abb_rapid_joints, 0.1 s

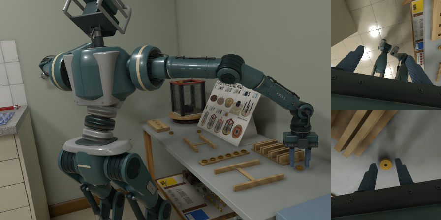R joints 85 95 -137 49 131 -54 -73, 150 -763 775, 0 0 -100, 22 -97 0, 39. L joints 94 64 -69 121 -75 110 78, 359 266 1080, 0 0 -100, 30 -95 0, 91. Torso joints 388. Base. Camera -930 -754 1251, 87 43 -23, 42 -90 -8
T_ROB_R: MoveAbsJ [85.1,94.6,-137.4,48.7,130.9,-53.8,-72.8], vmax, fine, tool0;
T_ROB_R: g_MoveTo 39.4;
T_ROB_L: MoveAbsJ [94.1,63.8,-69.0,121.1,-75.3,110.0,77.8], vmax, fine, tool0;
T_ROB_L: g_MoveTo 90.6;
Set_torso [388.0];
Set_base [0.0,0.0,0.0];

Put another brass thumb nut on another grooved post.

T_ROB_R: MoveAbsJ [83.6,91.8,-141.9,47.0,137.6,-51.9,-74.6], vmax, fine, tool0;
